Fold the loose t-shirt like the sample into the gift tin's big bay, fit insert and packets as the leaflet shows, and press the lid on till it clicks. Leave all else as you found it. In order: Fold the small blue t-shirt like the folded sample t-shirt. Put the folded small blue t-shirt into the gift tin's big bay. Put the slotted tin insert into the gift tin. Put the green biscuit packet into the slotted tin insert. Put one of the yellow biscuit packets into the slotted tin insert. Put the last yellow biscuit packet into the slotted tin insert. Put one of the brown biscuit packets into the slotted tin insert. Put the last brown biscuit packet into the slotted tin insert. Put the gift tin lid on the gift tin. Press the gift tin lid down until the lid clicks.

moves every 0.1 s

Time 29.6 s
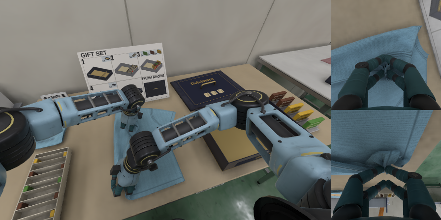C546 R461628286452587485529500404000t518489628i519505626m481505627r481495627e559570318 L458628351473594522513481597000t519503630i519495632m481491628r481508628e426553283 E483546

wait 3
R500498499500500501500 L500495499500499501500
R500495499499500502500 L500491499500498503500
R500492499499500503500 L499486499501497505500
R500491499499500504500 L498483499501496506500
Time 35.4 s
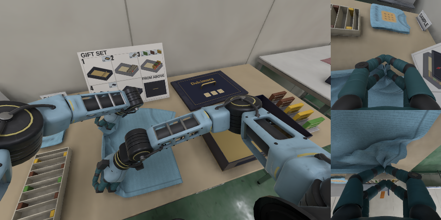C546 R448624287435573480529499404000t518489628i519505626m481505627r481495627e556573317 L432619348425566508489475596000t519503630i519495632m481491628r481508628e432551284 E483546

R514499502500500502500 L527506506500498507500
R513499501 L525505505500499505500
R511500501 L522505505
R510500501 L519504504
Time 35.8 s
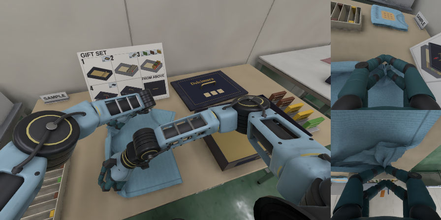C546 R452623288434572480529500404000t518489628i519505626m481505627r481495627e561574316 L440621350422562507488475596000t519503630i519495632m481491628r481508628e445557285 E483546

R509500501 L516503504501500501500
R508500501 L514502503
R507500500 L512502502
R505500500 L510500501e515512495
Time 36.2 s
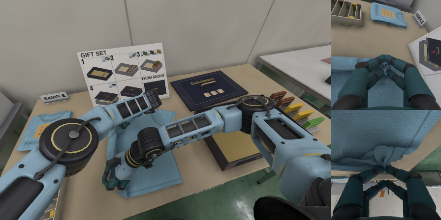C546 R455624289434572480529500404000t518489628i519505626m481505627r481495627e564573316 L444622351421561507488475596000t519503630i519495632m481491628r481508628e453562284 E483546

L506500500e510511497
R501500499
hold
R500499499
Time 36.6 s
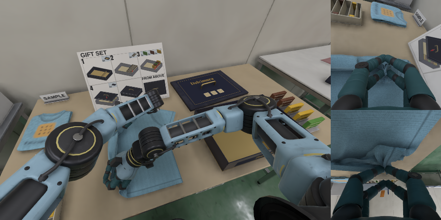C546 R455623289434572480529500404000t518489628i519505626m481505627r481495627e565573316 L446622352421561507488474596000t519503630i519495632m481491628r481508628e455564283 E483546

hold
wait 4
L498499498
hold
hold
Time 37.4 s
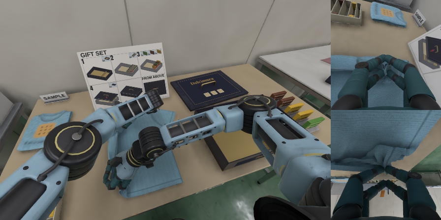C546 R455623289434572480529500404000t518489628i519505626m481505627r481495627e565573316 L445622352421561507489474596000t519503630i519495632m481491628r481508628e455564283 E483546

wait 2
R501500499 L502500499500501499500
R503500499 L505500500501503497500
R506501499499500501500 L508501502502504496500
R507501499 L509501503503504495500
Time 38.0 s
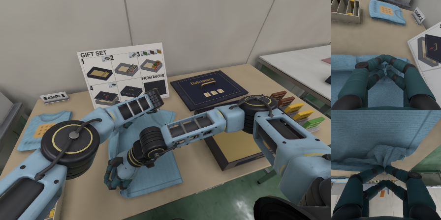C546 R456623289434572480529500404000t518489628i519505626m481505627r481495627e566573316 L446622352423563509490474596000t519503630i519495632m481491628r481508628e454563283 E483546

R507501500 L509502502503504495500
R506500500 L508502502502504495500
hold
hold
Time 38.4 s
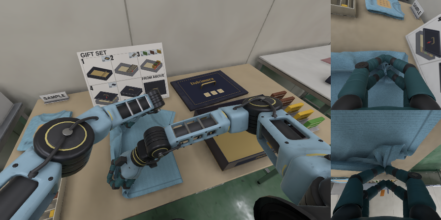C546 R458624290433572479529499404000t518489628i519505626m481505627r481495627e569573315 L450623354427567514493472596000t519503630i519495632m481491628r481508628e452561284 E483546

L500499499
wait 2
Ri500470478
Rt500515492i500479487m500479486r500521486
Rt500496501i500503501m500504500r500496500
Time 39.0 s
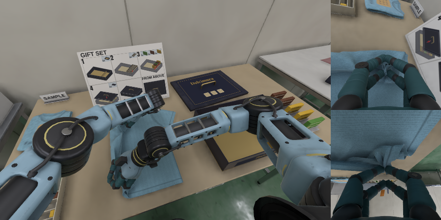C546 R458624290433572479529499404000t518489628i519505626m481505627r481495627e569573315 L450623354427567514493472596000t519503630i519495632m481491628r481508628e452561284 E483546

Rt500480503i500524504m500525504r500475504
Rt500477503i500529504m500528504r500472504
Rt500480502i500527503
Rt500492500i500514501r500487501
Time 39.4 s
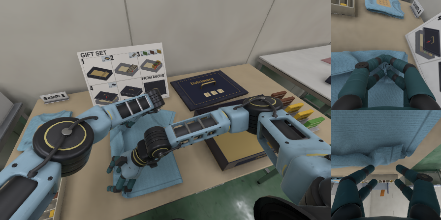C546 R458624289433572479529499404044t518469631i519529630m481528631r481472631e569573315 L450623354427567514493472596000t519503630i519495632m481491628r481508628e452561284 E483546

Rt500498500
Ri500501500
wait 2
R504495500
R510489502e510488501
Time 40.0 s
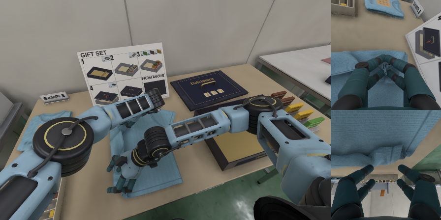C546 R459623290433572479529499404051t518467631i519533631m481533631r481467631e569573315 L450623354427567514493472596000t519503630i519495632m481491628r481508628e452561284 E483546

R516482504e517484500
R521479505
R525479506501499498500
R529480508502499496500
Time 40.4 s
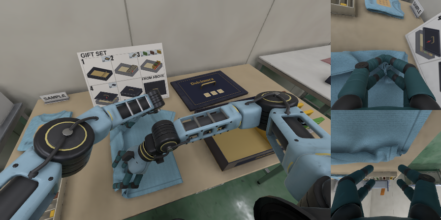C546 R464618291433572480529500404051t518467631i519533631m481533631r481467631e576568315 L450623354427567514493472596000t519503630i519495632m481491628r481508628e452562284 E483546

R532481511503499492500
R535483514504500488500
R537484518504500485500
R538484520504500484500
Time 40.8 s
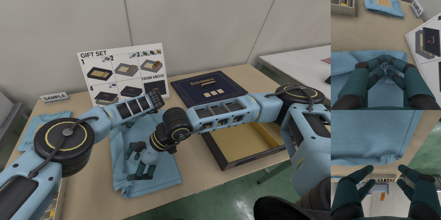C546 R475612295440578482529500404051t518467631i519533631m481533631r481467631e584561313 L450623354427567514493472596000t519503630i519495632m481491628r481508628e452562284 E483546

R538485524505499483500
R538486526505499483500
R538488529505499483500
R538490531505500483500e510483496
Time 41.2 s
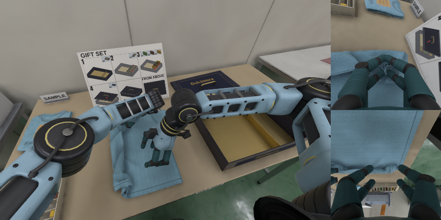C546 R490608305457589487529500404051t518467631i519533631m481533631r481467631e590555311 L450623354427567514493472596000t519503630i519495632m481491628r481508628e452562284 E483546

R536492532505500484500e506485496
R534493532505500485500e504488497
R531495531504500486500e505490497
R529496529504500488500
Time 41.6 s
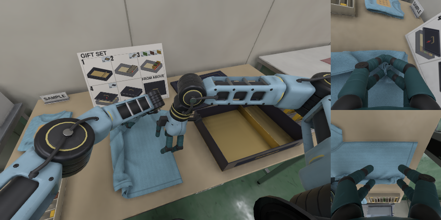C546 R502606316472596492529500404051t518467631i519533631m481533631r481467631e593551309 L450623354427567514493472596000t519503630i519495632m481491628r481508628e452562284 E483546

R524498525503500489500
R520498521503500491500
R512499513
hold
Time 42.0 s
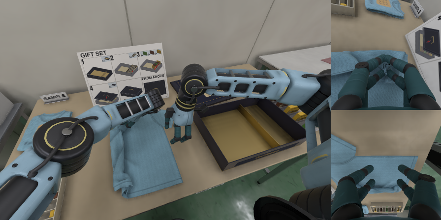C546 R510605324482598494529500404051t518467631i519533631m481533631r481467631e593549308 L450623354427567514493472596000t519503630i519495632m481491628r481508628e451561284 E483546

hold
hold
hold
hold
L499501498500500496500
